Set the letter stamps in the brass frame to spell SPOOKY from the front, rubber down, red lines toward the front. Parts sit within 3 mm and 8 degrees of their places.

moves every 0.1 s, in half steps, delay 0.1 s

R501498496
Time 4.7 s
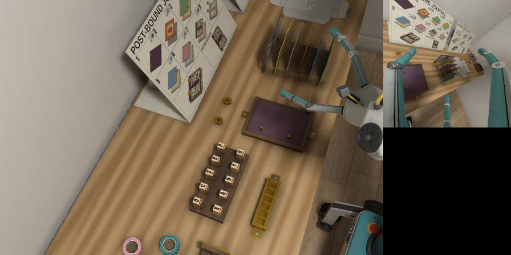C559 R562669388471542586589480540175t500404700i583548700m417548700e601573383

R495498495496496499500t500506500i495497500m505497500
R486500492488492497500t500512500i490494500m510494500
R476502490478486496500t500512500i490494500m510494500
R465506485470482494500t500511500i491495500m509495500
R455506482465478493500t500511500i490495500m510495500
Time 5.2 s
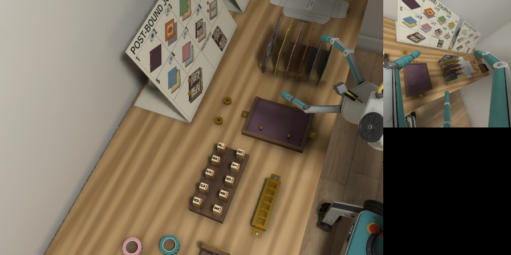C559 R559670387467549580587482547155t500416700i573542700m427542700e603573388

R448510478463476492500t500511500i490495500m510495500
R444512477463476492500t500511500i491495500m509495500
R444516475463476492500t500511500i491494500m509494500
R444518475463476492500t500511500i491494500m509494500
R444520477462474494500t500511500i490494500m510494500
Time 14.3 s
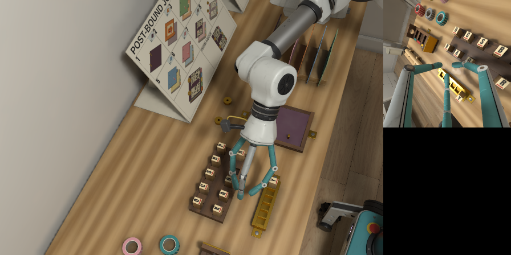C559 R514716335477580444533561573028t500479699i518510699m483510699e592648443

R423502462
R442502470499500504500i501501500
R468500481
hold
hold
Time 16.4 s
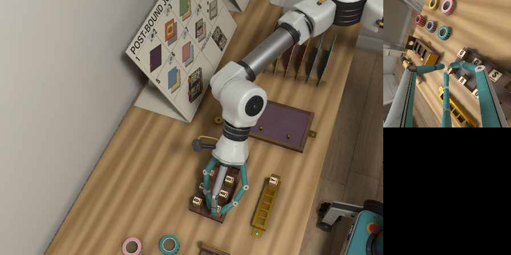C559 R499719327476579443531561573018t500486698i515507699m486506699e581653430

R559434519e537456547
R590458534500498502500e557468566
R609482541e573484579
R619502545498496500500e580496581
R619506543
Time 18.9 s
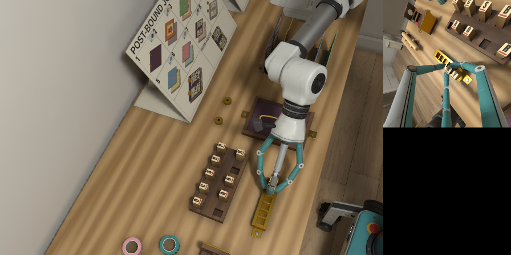C559 R534722340477578442526562574018t500486698i515507699m486506699e603651452

hold
hold
Rt500497500i498500499m502501499
Rt500492501i503504500m496505500
Rt500489501i507506500m493507500
Ri507506500m492506500
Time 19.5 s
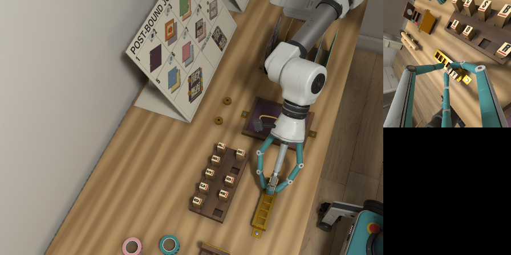C559 R534723341477578442526562574022t500482699i516508699m485507699e604651452

Ri505503500m495503500
hold
hold
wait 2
R501484496
R499468498t500503500i498499500m502499500
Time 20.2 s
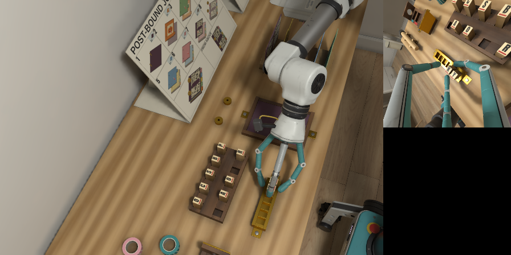C559 R534722341477578442526562574039t500474700i523513699m478513699e603651452

R483456502t500503499i497498499m503499499e500478500
R463454509500502500500t500504499i495497499m505497499
R436470516500504498500t500500501i501500500m499500500
R416490520t500503500i497498500m503498500
R407502524499504498500t500500501i500500501m500500501
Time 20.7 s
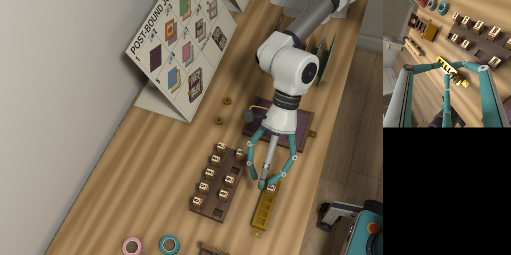C559 R526715343477579443527562574032t500477700i520511699m480511699e602648451

R407506524499504498500t500503499i496498500m504498500
R422506521500504500500t500499501i501501501m499501501
R441504514500504500500t500499500
R465502507
hold
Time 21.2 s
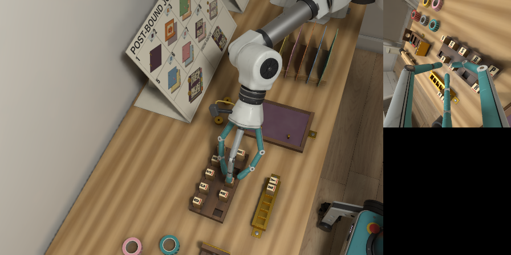C559 R509716348477579443530562573031t500478700i519511700m481511700e595653446

hold
hold
hold
R502512490502502500500
R502524484t500503500i497498500m503498500
R503528482t500505500i495497500m505497500
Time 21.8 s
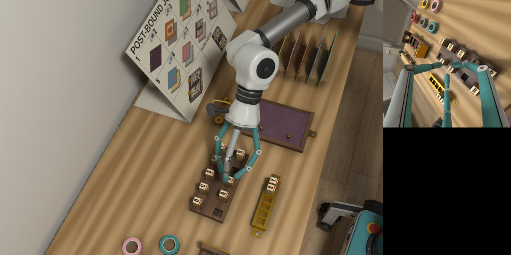C559 R508717348476579443530562572031t500478700i519511700m481511700e594653445

R501524488t500505500
Rt500505500i495497500m505497500
R500506498t500502499i496498498m504498498
Rt500502499i494497498m506498498
Rt500501499
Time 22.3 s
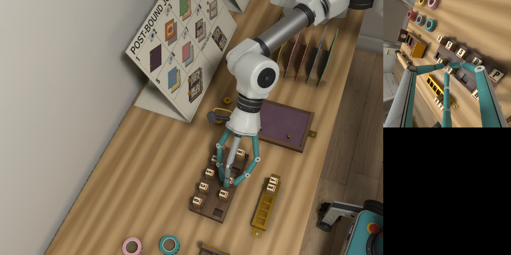C559 R508722346476579443531561573019t500485699i515507700m485507700e593655444

R500490498
R500482498
R501466496e501478502
R503452497
R515436491
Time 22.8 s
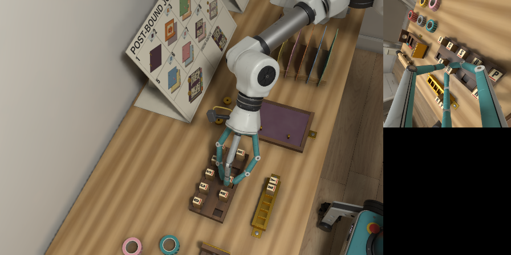C559 R508719346476579444531561573018t500486698i515506699m485507699e593654444

R533430484
R558450474500498500500
R577478464
R589500459
R591506459498498500500
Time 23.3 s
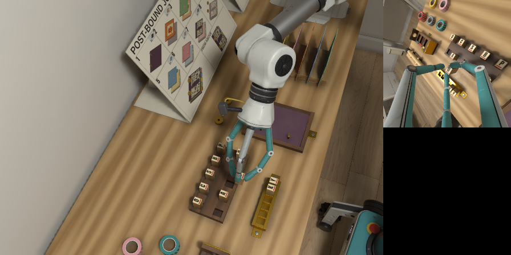C559 R516708343476579443530562573018t500486698i515506699m485507699e596646447

R577506464e521490516
R559506472498498500500
R535502484
R517500490
hold
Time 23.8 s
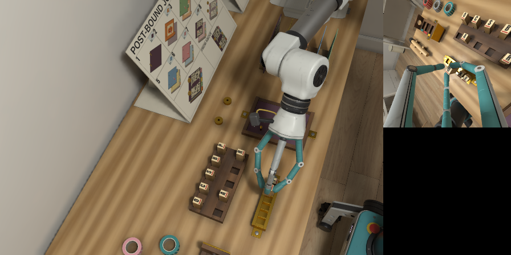C559 R532710336476578442529562572018t500486698i515506699m485507699e600643449

hold
hold
R500516498500502498500
R500532498501504496500
R501542496501504496500
R501538496
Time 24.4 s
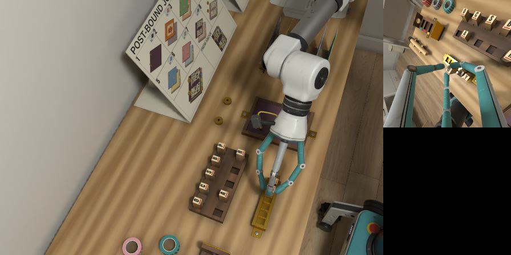C559 R532712336477578443531562572018t500486698i515506699m485507699e600644449

R501528496
R500520498
R500516498
R500516498
R500518498
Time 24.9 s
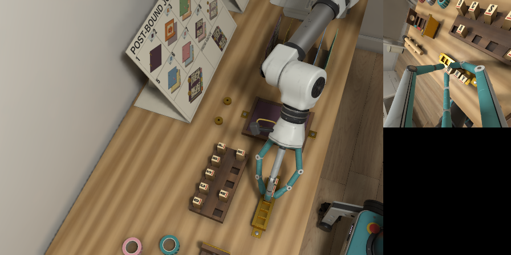C559 R532719336477579443532562572018t500486698i515506699m485507699e599647449

R500518498
R500512498
hold
hold
hold
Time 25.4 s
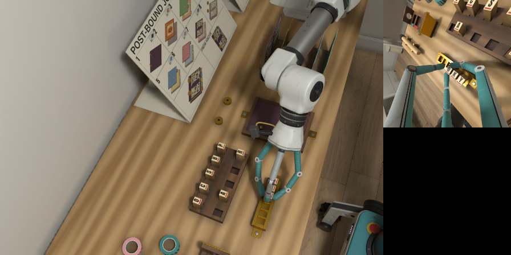C559 R532723336477579443532562572018t500486698i515506699m485507699e599649449

Ri495500499m504499499
Rt500496500i499502499m501501499
Rt500491501i505505500m496504500
Rt500489501i507506500m493506500
Ri507505501m493506501
Rm496503500
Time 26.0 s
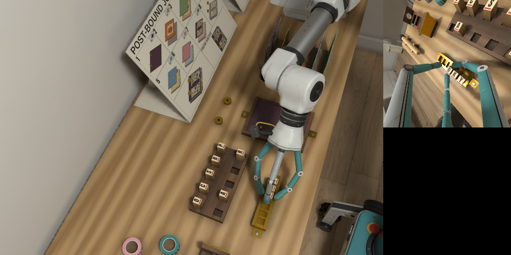C559 R532722336477579443532562572034t500476699i520511699m480511699e599649449

hold
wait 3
R501482496
R497464497t500502500i497498499m502499500
R472454495i496498499m503498500
R443458496t500504499i494496498m505497499e476488479
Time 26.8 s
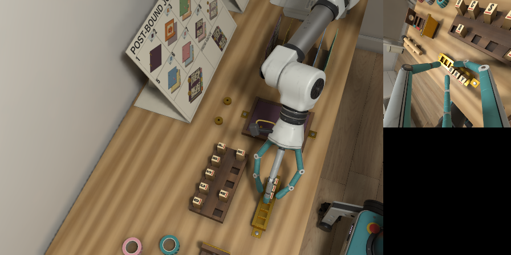C559 R532719336477579443532562572037t500475699i521512699m479513699e599648449

R411474494t500500501i500500501m499500500
R390490492t500504499i496498499m504497499
R382502492501500502500t500501501i502501501m499500501
R380504494t500501500
R380504494
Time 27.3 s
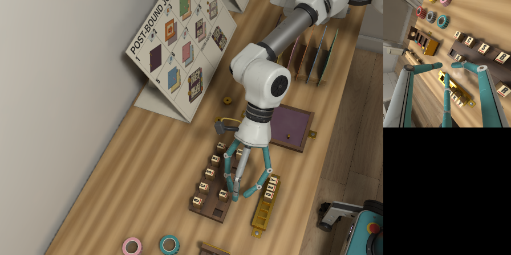C559 R510715335477579443532561572029t500479699i518510699m482510699e590649441

R386504493
R403504493
R427502496
R458500495
R482498497
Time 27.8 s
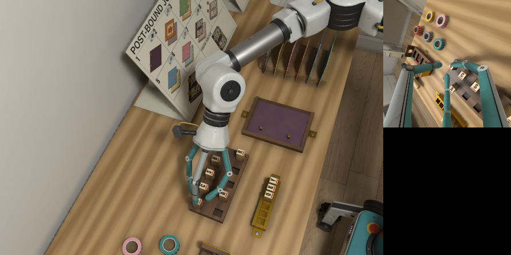C559 R488717334477579443532561572031t500478700i519511700m481511700e579655427

hold
hold
hold
R502512490501498502500
R504524485t500503500i497499500m503499500
R502530484t500505500i495498500m505498500
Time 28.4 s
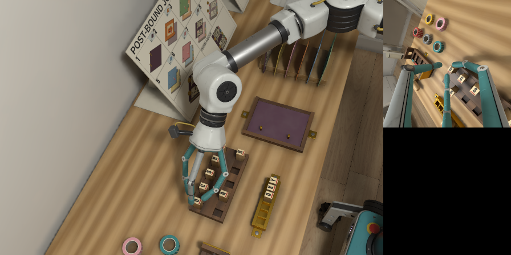C559 R487717334476579443531561572031t500478700i519511700m481511700e578655425

R501526490t500505500m505497500
Rt500505500i496497500m504497500
Rt500502499i497498499m503498499
R500500498t500503499i495497498m505498498
hold
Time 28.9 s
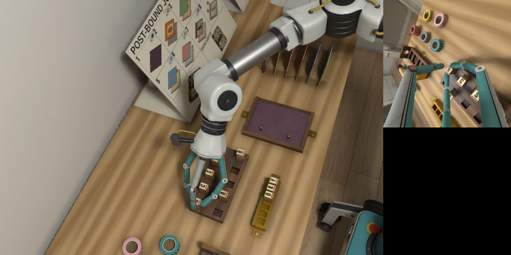C559 R487722332476579443530561573020t500485699i515508700m485508700e577658424

R502492499
R502480499
R500462498
R505446497e501468504
R526434496e508458517
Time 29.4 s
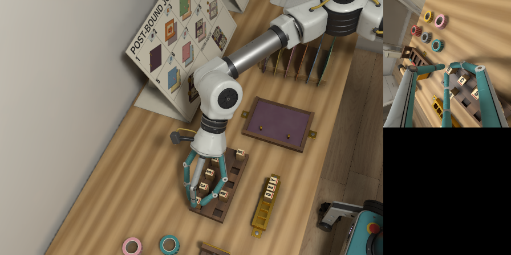C559 R487719332476579444530561573018t500487699i515507699m485507699e577656425

R551432495e524456535
R582454494498498500500e536466551
R604480496e546478561
R617500495
R621506494500498500500
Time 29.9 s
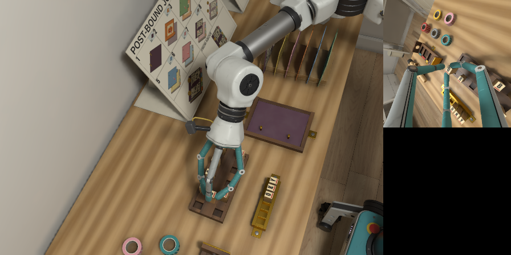C559 R499708332476579443530562573018t500487699i515507699m485507699e583647433

R619504494
R616504493498498500500
R599504494
R576504495
R545502495
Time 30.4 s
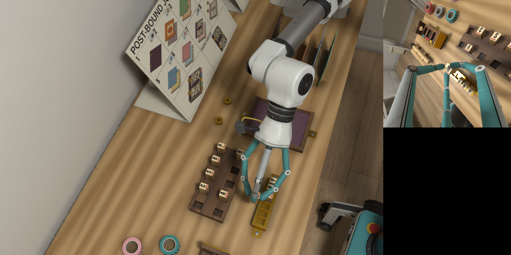C559 R525710331475578442529563572018t500487699i515507699m485507699e594644445

hold
hold
hold
hold
R499514498502502499500
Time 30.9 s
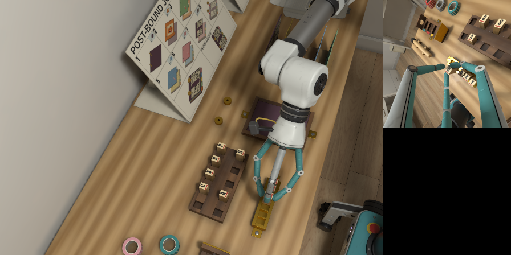C559 R530710331476578442529563572018t500487699i515507699m485507699e596643446

R499528498505504497500e492498492
R500538498505504497500
R500536498
R502530499
R500522498
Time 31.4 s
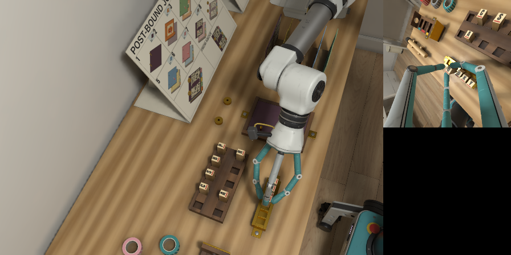C559 R530716331476579444531561573018t500487699i515507699m485507699e595643445

R500516498
R501514496
R501518496
R500518498
R500514498
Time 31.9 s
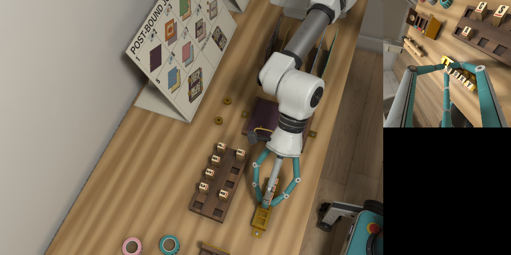C559 R530721331476579444531561573018t500487699i515507699m485507699e594646445

hold
hold
hold
Rt500499500
Rt500497500i498501499m501501499
Rt500492501i504504500m496504500
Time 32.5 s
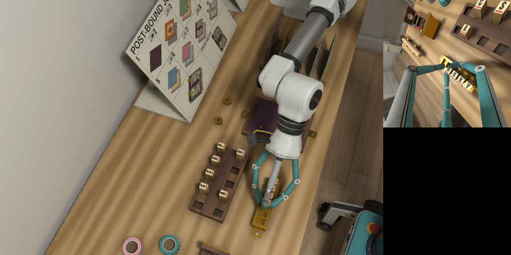C559 R530723331476579444531561573018t500486699i515507699m485507699e594647445

Rt500489501i507506501m493506501
Rt500491501i507505501m493505501
hold
hold
hold
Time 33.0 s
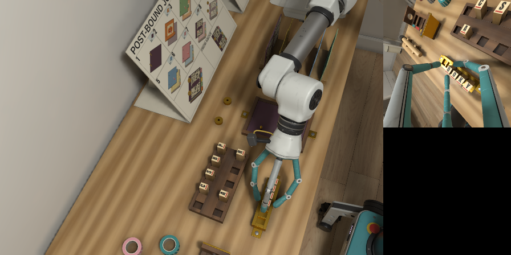C559 R530723331476579444531561573038t500475700i522513700m478513700e594647445

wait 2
R501478496
R498462501t500503500i497498500m503498500
R483452527t500504499i495497499m505497499
R465458555t500505498i494497498m506496498
R446476583t500502499i498499499m502499499
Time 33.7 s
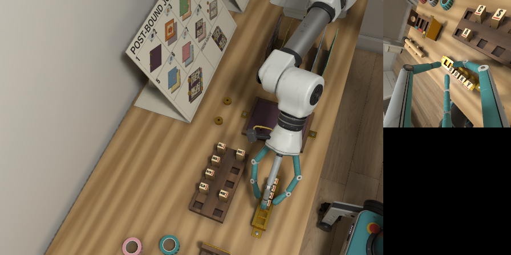C559 R529718332476580444531561573033t500477700i520511700m480512700e595645446

R435492599t500499501i501501501m499501501e532528527
R431502606
R428504610
R429506608
R432506604500500502500
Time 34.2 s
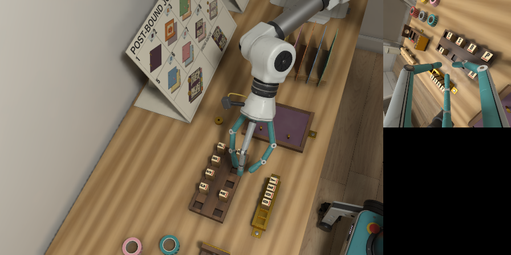C559 R515715354477579444531561573032t500477700i519511700m481511700e601650451

R443502586
R458502566
R474500537
hold
R498498501
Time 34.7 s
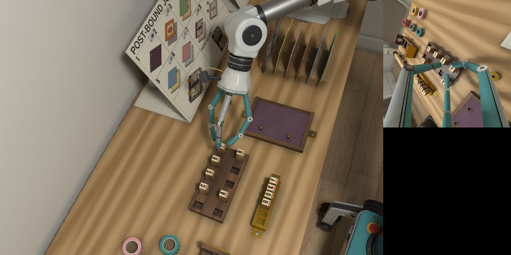C559 R503716373476579443531561573032t500477700i519511700m481511700e602655451

hold
hold
R503512488
R504524483t500503500i497498500m503498500
R505530481t500505500i495497500m505497500
R503524488t500505500m505497500
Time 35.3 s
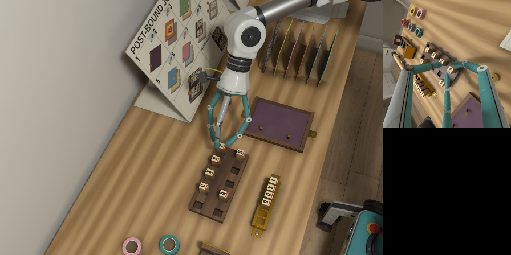C559 R503718372476579444531561573031t500478700i519511700m481511700e601656451

R501514494t500505500i495497500m505497500
Rt500502499i496498498m504498498
Rt500503499i494497498m506498498
R500498498
R500492498e498494500
